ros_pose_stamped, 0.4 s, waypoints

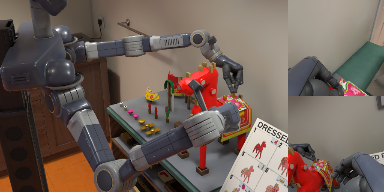R 507 -378 339, 3 86 -51, 99 4 13, 29, tips 15 25 124, 21 69 125, 4 69 125, -12 70 122, -28 72 109. L 694 -125 278, -12 -54 -84, -98 22 0, 0, tips 16 -41 125, 17 -51 125, 6 -44 71, -10 -41 63, -21 -39 57. Base. Camera 134 -1200 832, 18 88 -44, 98 -21 -4
right_pose: {position: {x: 0.5074, y: -0.3780, z: 0.3389}, orientation: {x: -0.577, y: -0.649, z: -0.382, w: 0.315}}
right_gripper: {position: 0.0294}
right_thumb: {thumb_x: 0.0148, thumb_y: 0.0247, thumb_z: 0.1242}
right_index: {index_x: 0.0210, index_y: 0.0689, index_z: 0.1252}
right_middle: {middle_x: 0.0040, middle_y: 0.0693, middle_z: 0.1249}
right_ring: {ring_x: -0.0124, ring_y: 0.0702, ring_z: 0.1217}
right_little: {little_x: -0.0276, little_y: 0.0722, little_z: 0.1090}
left_pose: {position: {x: 0.6938, y: -0.1252, z: 0.2781}, orientation: {x: 0.599, y: -0.748, z: 0.180, w: 0.222}}
left_gripper: {position: 0.0000}
left_thumb: {thumb_x: 0.0157, thumb_y: -0.0409, thumb_z: 0.1248}
left_index: {index_x: 0.0167, index_y: -0.0507, index_z: 0.1254}
left_middle: {middle_x: 0.0064, middle_y: -0.0439, middle_z: 0.0711}
left_ring: {ring_x: -0.0100, ring_y: -0.0405, ring_z: 0.0630}
left_little: {little_x: -0.0207, little_y: -0.0387, little_z: 0.0571}
base: {forward: 0.0000, left: 0.0000, turn_left: 0.000}

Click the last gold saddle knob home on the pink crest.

right_pose: {position: {x: 0.5081, y: -0.3779, z: 0.3386}, orientation: {x: -0.577, y: -0.649, z: -0.382, w: 0.315}}
right_gripper: {position: 0.0293}
right_thumb: {thumb_x: 0.0147, thumb_y: 0.0247, thumb_z: 0.1243}
right_index: {index_x: 0.0210, index_y: 0.0697, index_z: 0.1249}
right_middle: {middle_x: 0.0041, middle_y: 0.0693, middle_z: 0.1246}
right_ring: {ring_x: -0.0125, ring_y: 0.0702, ring_z: 0.1218}
right_little: {little_x: -0.0275, little_y: 0.0720, little_z: 0.1090}
left_pose: {position: {x: 0.6937, y: -0.1245, z: 0.2702}, orientation: {x: 0.599, y: -0.748, z: 0.178, w: 0.222}}
left_thumb: {thumb_x: 0.0158, thumb_y: -0.0530, thumb_z: 0.1208}
left_index: {index_x: 0.0187, index_y: -0.0395, index_z: 0.1214}
left_middle: {middle_x: 0.0065, middle_y: -0.0440, middle_z: 0.0661}
left_ring: {ring_x: -0.0099, ring_y: -0.0416, ring_z: 0.0592}
left_little: {little_x: -0.0207, little_y: -0.0404, little_z: 0.0534}
base: {forward: 0.0000, left: -0.0002, turn_left: 0.000}
